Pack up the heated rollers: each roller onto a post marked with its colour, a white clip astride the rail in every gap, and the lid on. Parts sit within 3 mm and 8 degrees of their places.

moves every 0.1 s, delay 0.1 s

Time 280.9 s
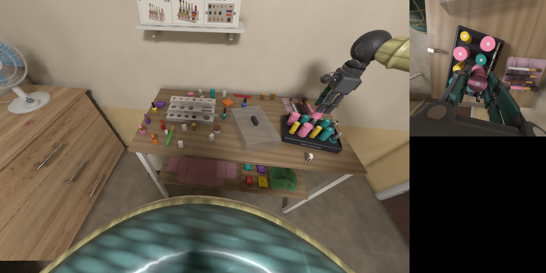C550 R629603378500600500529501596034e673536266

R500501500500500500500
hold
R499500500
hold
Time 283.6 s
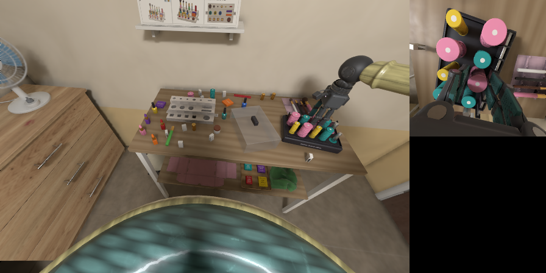C550 R631620378501600500529500596046e674542268

R499498500
R498489500
R494480503
R480480511501500500500
R464486520502500500500e486488526
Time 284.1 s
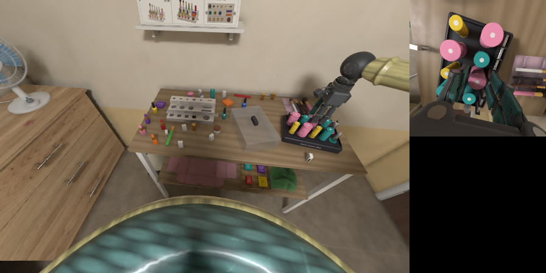C550 R630616378500600500529500596046e673540268

R455493526502500499500e482488534
R453497527503500499500e480488536
R453498526503500500500e479488534
R453499525504500500500e477489534
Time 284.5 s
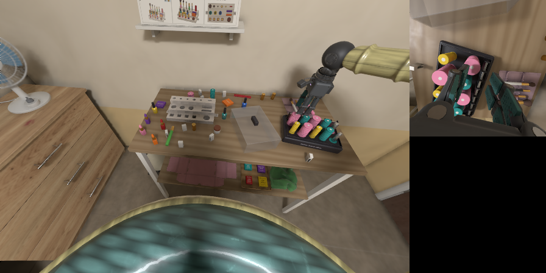C550 R613612389501600503529496595046e666534281

R454500526504500499500e476491534
R454499526504500499500e475492534
R453499527504500500500e473493534
R454500526505500500500e472494532
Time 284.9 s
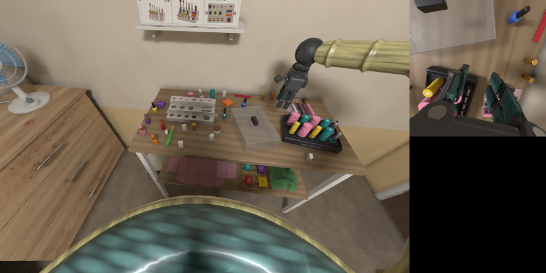C550 R592612400503600508529491595046e655530297

R454500526505500500500e471494531
R453499525505500499500e469494531
R453500526505500499500e468495530
R454500526504500500500e467497529
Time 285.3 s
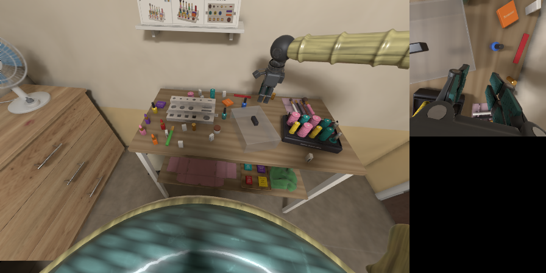C550 R572612411504599514529485594046e642527311

R455499526504500500500e466498528
R454499526505500499500e464498528
R453500526505500499500e463499527
R454500526504500499500e462500525
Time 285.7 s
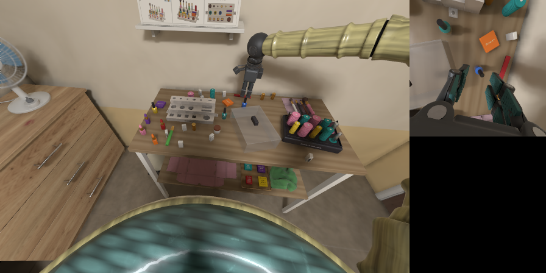C550 R552612423505598520529480593046e627526324

R455500526505499499500e461501524
R455501526506499499500e461502522
R455502526508500499500e461502520
R456503525509500499500e462502517
